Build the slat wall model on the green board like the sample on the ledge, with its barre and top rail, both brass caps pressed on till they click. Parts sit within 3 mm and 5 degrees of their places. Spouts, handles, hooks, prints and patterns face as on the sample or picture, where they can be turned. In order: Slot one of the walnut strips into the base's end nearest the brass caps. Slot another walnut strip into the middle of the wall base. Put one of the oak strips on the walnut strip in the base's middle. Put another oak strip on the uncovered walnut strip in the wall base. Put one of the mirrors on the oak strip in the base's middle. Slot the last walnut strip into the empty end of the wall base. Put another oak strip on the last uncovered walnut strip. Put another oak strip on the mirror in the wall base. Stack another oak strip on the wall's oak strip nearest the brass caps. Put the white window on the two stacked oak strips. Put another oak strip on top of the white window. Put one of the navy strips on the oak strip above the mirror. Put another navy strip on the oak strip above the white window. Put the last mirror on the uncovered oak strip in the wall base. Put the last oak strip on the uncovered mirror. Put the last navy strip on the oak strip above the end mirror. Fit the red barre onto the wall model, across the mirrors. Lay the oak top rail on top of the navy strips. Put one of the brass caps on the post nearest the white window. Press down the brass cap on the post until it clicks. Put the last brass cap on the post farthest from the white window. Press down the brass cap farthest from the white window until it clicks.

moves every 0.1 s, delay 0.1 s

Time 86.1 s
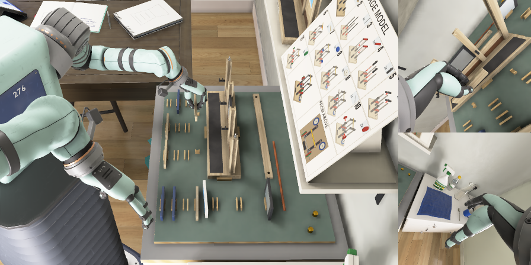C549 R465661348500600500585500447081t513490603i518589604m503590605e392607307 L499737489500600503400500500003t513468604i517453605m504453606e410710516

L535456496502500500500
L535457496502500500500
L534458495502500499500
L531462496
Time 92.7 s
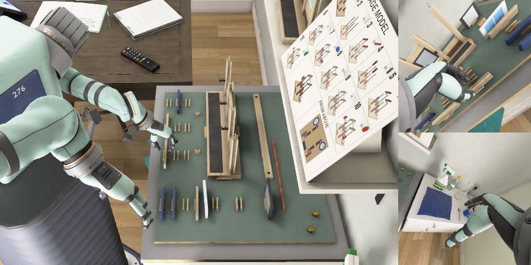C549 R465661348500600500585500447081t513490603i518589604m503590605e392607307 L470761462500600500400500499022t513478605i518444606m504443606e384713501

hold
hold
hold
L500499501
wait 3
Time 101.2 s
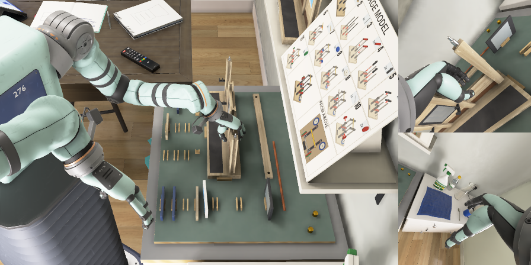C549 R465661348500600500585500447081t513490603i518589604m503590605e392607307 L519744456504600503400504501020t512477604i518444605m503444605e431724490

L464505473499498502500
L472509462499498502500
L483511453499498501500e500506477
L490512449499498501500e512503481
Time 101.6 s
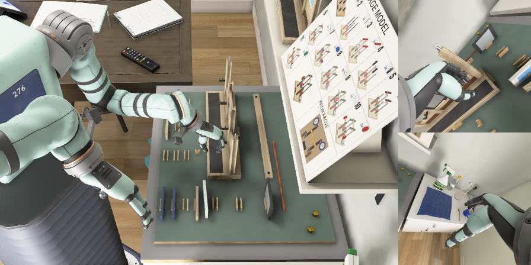C549 R465661348500600500585500447081t513490603i518589604m503590605e392607307 L506747442502600501400502497022t513478605i518444605m503444605e425728480

L492512450499498502500e517502482
L494512455e517500483
L495513463499499501500e516499488
L496508478e511499494
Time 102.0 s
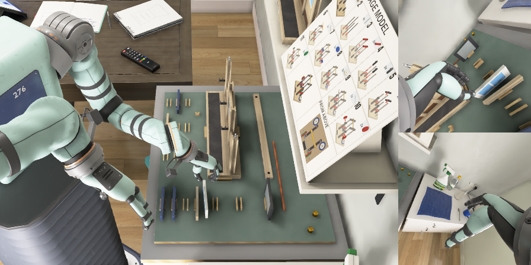C549 R465661347500600500585500447081t513490603i518589604m503590605e392607307 L503753421500600501400500495021t513478605i518444605m503443605e432728473

L498503492
L499500499
hold
hold
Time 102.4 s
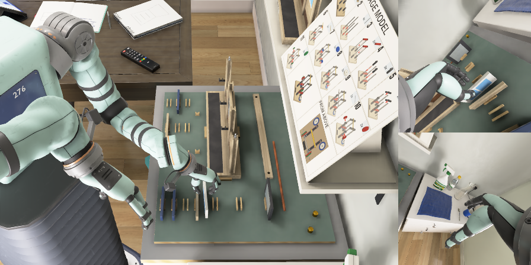C549 R465661348500600500585500447081t513490603i518589604m503590605e392607307 L502755417500600500400500494021t513478605i518444605m503443605e433728473

hold
hold
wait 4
L500506500t500494500i499504501m500504501
L501512499
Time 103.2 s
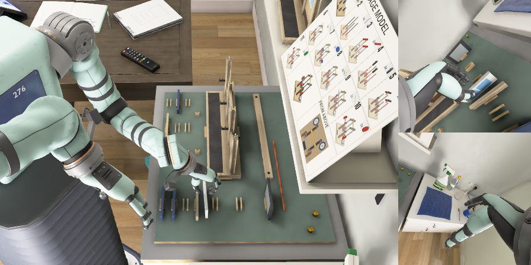C549 R465661347500600500585500447081t513490603i518589604m503590605e392607307 L502755417500600500400500494021t513477605i518444605m503444605e433728473

L500512499t500494500i500505500m500505500
L499508499t500494500i500507500m500506500
L499504500t500495500i500507500m500506500
Lt500495500i500506500m500506500
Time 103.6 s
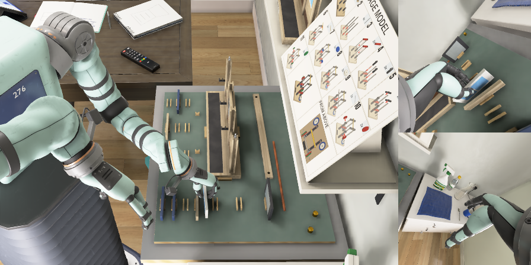C549 R465661347500600500585500447081t513490603i518589604m503590605e392607307 L503761417500600500400500494008t513470605i518450606m503450606e433728474

Lt500499499m500506499
Lt500495498i500505498m500501499
Lt501489496i499507497m500502498
L499497500t501483494i499509496m500503498
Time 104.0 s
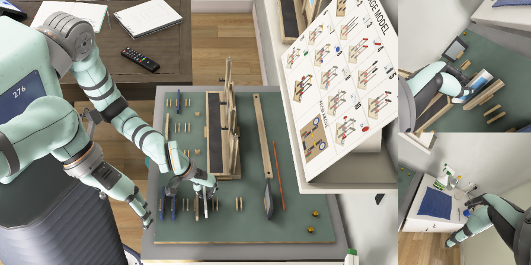C549 R465661347500600500585500447081t513490603i518589604m503590605e392607307 L503761417500600500400500494005t513470605i518454606m503453606e433728474

L499491500
L500483502
L502474508m501504498e503499500
L504468515501501500500i499510496
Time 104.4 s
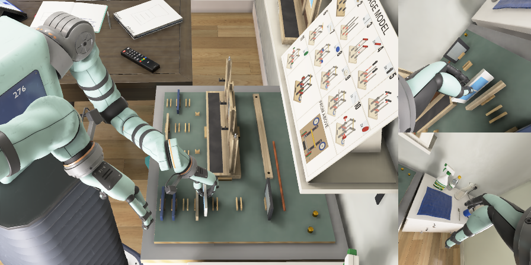C549 R465661347500600500585500447081t513490603i518589604m503590605e392607307 L503756418500600500400500494003t513469604i518454606m503452605e433728473

L507464522
L508462527502501500500
L509460529502501500500
L509461530502501500500e512498500
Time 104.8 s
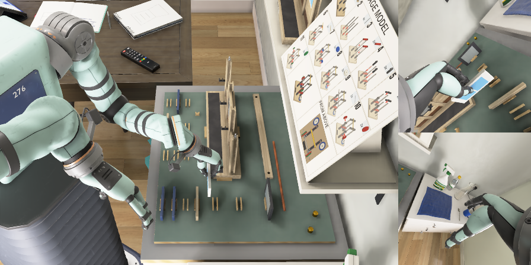C549 R465661348500600500585500447081t513490603i518589604m503590605e392607307 L506740428500600502400500496003t513469605i517454606m504453605e435727473

L509461530502501500500e515497499
L511461530502501500500
L512462530502501500500
L513464530502501500500
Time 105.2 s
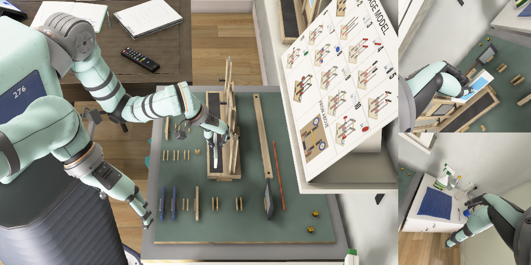C549 R465661348500600500585500447081t513490603i518589604m503590605e392607307 L511724441500600504400500498003t513468604i517454606m504452605e442726471

L515466530503501500500
L518469529503501500500e528488496
L519480524
L518492518
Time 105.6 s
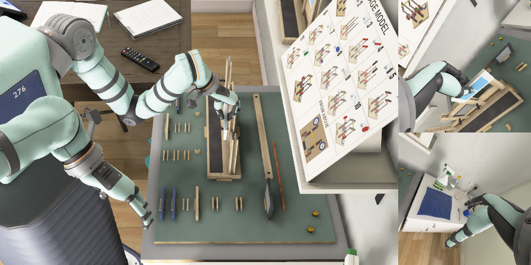C549 R465661347500600500585500447081t513490603i518589604m503590605e392606307 L519710454500600507400500500003t513468604i517454606m504452605e453721469

L512498511
L505499504500501499500
hold
hold
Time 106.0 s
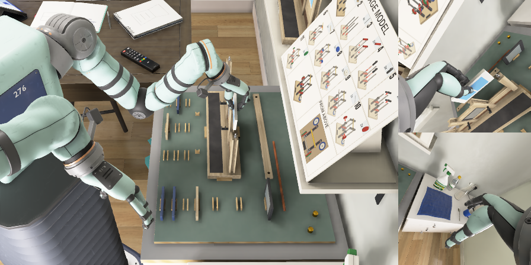C549 R465661348500600500585500447081t513490603i518589604m503590605e392607307 L524710458500600507400500501003t513468604i517454606m504452605e455720472

hold
Lt503485495
hold
hold
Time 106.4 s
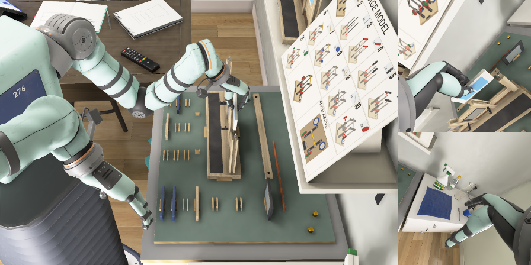C549 R465661348500600500585500447081t513490603i518589604m503590605e392607307 L524710458500600507400500501003t513468605i517454606m504453605e455720472

L498506500500498499500
L498513499500497498500
L498513499500498498500
L498509499500499499500
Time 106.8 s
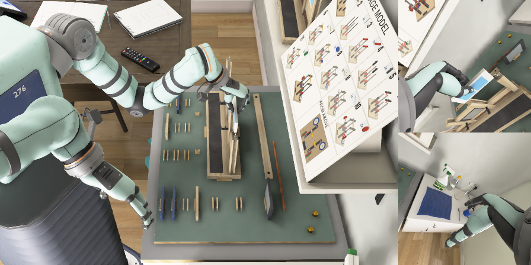C549 R465661348500600500585500447081t513490603i518589604m503590605e392607307 L524714457501600507400502498003t513468605i517453606m504453605e451721476

L499505498
L499504497
L499504499499500500500
L499505501497500500500
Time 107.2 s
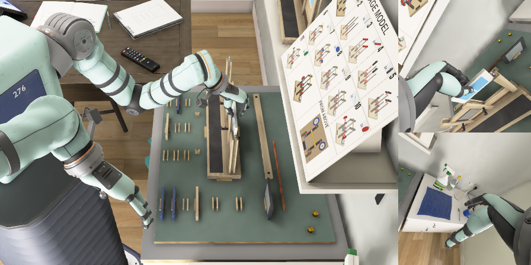C549 R465661348500600500585500447081t513490603i518589604m503590605e392607307 L524717457502600507400502497003t513468605i517453606m504452605e449722478

L499505503495500499500
L498505503495500499500
L498502502497500500500
hold
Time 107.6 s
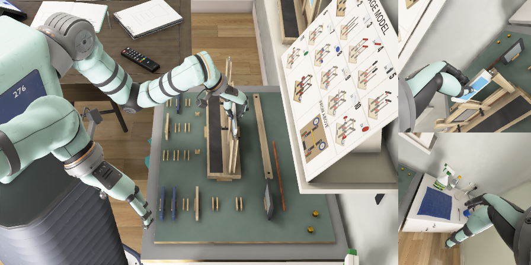C549 R465661348500600500585500447081t513490603i518589604m503590605e392607307 L524720458502600501400502497003t513468605i517453606m504452605e447722480

hold
hold
hold
hold
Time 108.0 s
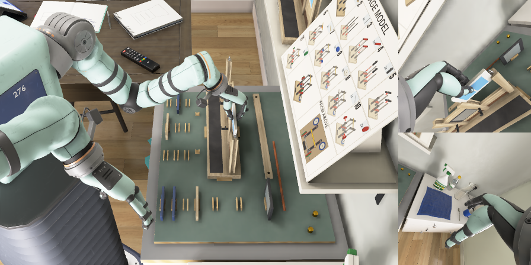C549 R465661348500600500585500447081t513490603i518589604m503590605e392607307 L524720458502600500400502497003t513468605i517453606m504452605e447722480

L498499499
hold
hold
L499498500
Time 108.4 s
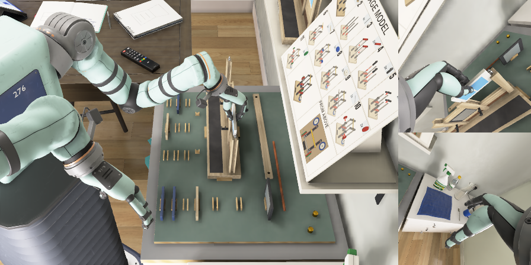C549 R465661348500600500585500447081t513490603i518589604m503590605e392607307 L524721457502600500400502497003t513468605i517453606m504452605e446723480

hold
L499501500
L499508500
L498517500
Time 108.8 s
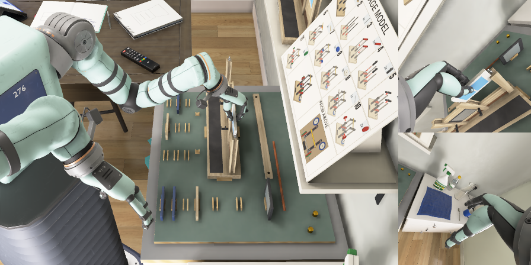C549 R465661348500600500585500447081t513490603i518589604m503590605e392607307 L524722457502600500400502497003t513468605i517453606m504452605e446723480

L498528500499500500500
L499532500
L499529500499500501500
L498521501
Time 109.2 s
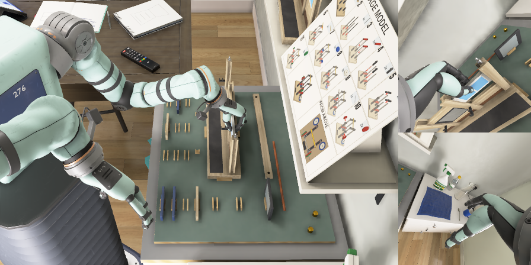C549 R465661348500600500585500447081t513490603i518589604m503590605e392607307 L524734458501600499400501497003t513468605i517453606m504452605e440724484

L498511500
L499503499
L499499499
hold
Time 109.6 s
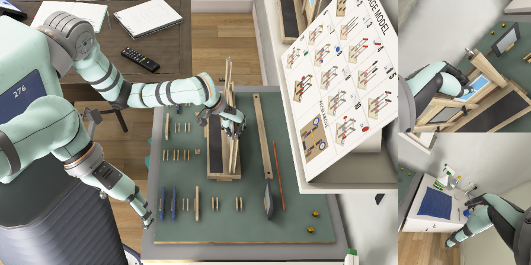C549 R465661348500600500585500447081t513490603i518589604m503590605e392607307 L524739457501600499400501497003t513468605i517453606m504452605e438724485

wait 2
L499499500t501493498i500505499m500502499
Lt500499500i500501500m500501500
Lt500501500i500499500m500499500
Lt500501500i500498500m500498500
L499497500t500502500m500497500
L499494500t500503500i500497500m500497500
